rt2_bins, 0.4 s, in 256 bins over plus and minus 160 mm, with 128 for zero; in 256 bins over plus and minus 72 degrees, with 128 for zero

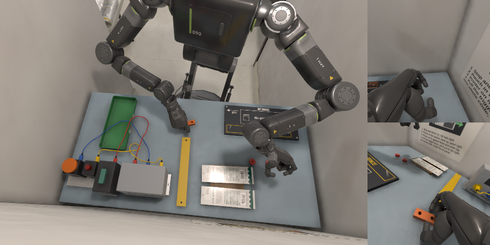R 301 4 14, -19 28 -94, 83 56 0, 19, tips 17 22 107, 18 67 108, 6 44 67, -10 41 60, -22 40 55. L 449 415 166, 55 26 -80, 43 -90 0, 17, tips 17 -25 107, 17 -70 108, 6 -44 74, -9 -40 66, -21 -39 59. Base. Camera 682 132 971, -37 -14 -92, -34 94 -1

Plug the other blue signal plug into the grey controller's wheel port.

0 143 117 163 130 128 113 149 127 121 135 127 137 135 128 128 131 128 128 131 128 128 130 128 128 128 128 128 128 210 128 128 128 128 128 128 128 128 128 128 128 128 128 128 128 128 128 128
